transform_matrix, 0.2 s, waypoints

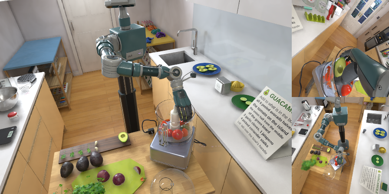R 652 15 232, 2 5 -100, 96 -28 0, 80, tips 15 3 125, 21 96 126, 4 100 125, -13 95 121, -28 95 107. Base. Camera 1235 -526 886, -73 39 -56, 51 86 -7
matrix: 0.281 0.959 0.019 0.652 0.958 -0.282 0.052 0.015 0.055 0.004 -0.998 0.232; gripper: 0.080; thumb: 0.015 0.003 0.125; index: 0.021 0.096 0.126; middle: 0.004 0.100 0.125; ring: -0.013 0.095 0.121; little: -0.028 0.095 0.107
base: 0.000 0.000 0.000

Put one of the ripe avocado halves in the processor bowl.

matrix: 0.281 0.959 0.019 0.651 0.958 -0.282 0.052 0.015 0.056 0.004 -0.998 0.237; gripper: 0.079; thumb: 0.015 0.004 0.125; middle: 0.004 0.099 0.125; ring: -0.013 0.094 0.121; little: -0.028 0.096 0.107
